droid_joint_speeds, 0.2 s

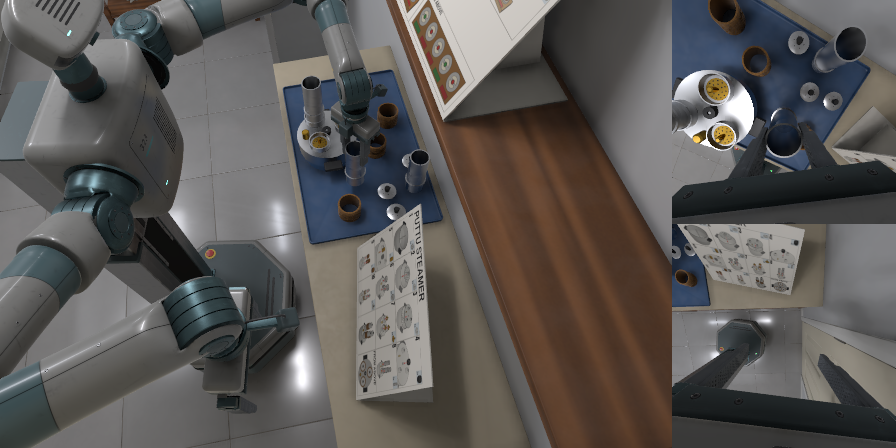R joints 12 119 4 121 -57 89 -151, 370 -476 474, 0 0 -100, 0 -100 0, 128. L joints 90 35 -101 111 -95 79 -58, 557 144 178, 0 0 -100, 72 -69 1, 55. Torso joints 854. Base. Camera 531 -618 1209, -3 47 -88, 100 -1 -4

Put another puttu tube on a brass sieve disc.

[0.00, 0.00, 0.00, 0.00, 0.00, 0.00, 0.00, 0.00, 0.25, 0.29, 0.15, 0.41, 0.25, 0.21, 0.01, 0.67, 0.000, 0.000, 0.000, 0.00]
